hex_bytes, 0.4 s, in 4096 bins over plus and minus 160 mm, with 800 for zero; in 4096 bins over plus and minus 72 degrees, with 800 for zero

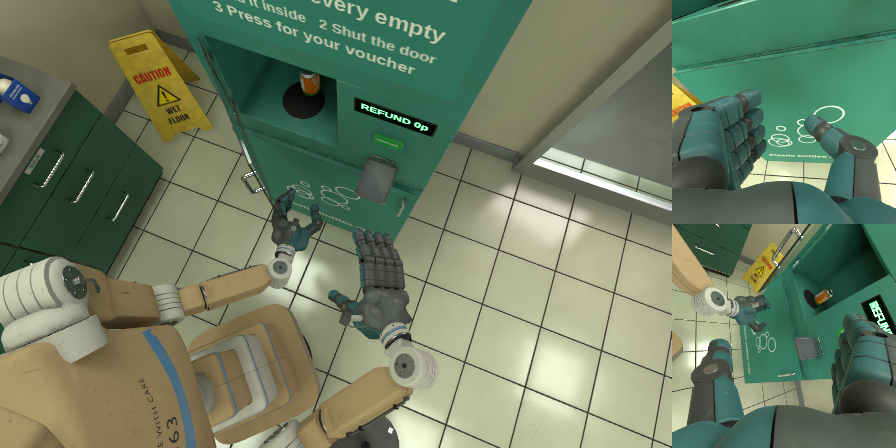R 26 916 135, -40 49 77, 47 -61 64, 156, tips 0 -96 181, 43 93 184, 14 93 184, -14 93 184, -43 93 184. L -142 1248 399, 18 39 90, 94 19 -27, 60, tips 0 44 180, 43 -41 184, 14 -41 184, -14 -41 184, -43 -41 184. Camera 2077, -2 97 26, 100 2 0

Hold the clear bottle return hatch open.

8018007FE800800800000800800800800800800800800800800800800800800800BA58188C39AB8AF7C89E6800800800800800800800800800800800800800800800
